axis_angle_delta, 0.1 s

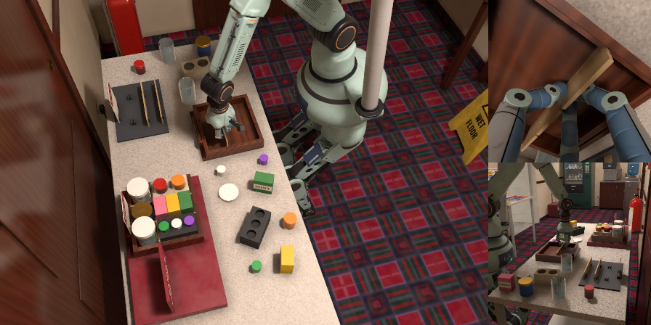R 370 132 45, -3 -10 -99, 99 10 -4, 0, tips 0 -11 146, 5 4 145, -6 3 146. Base. Camera 502 1058 1260, -12 -54 -83, -97 23 0

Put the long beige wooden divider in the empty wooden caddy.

position: 0.0 0.1 -0.7; rotation: -0.99 -0.12 0.04 0.5; gripper: 0.6; thumb: 0.0 1.4 -0.8; index: -1.7 -1.1 -1.3; middle: 2.0 -1.1 -1.5
base: 0.0 0.0 0.0
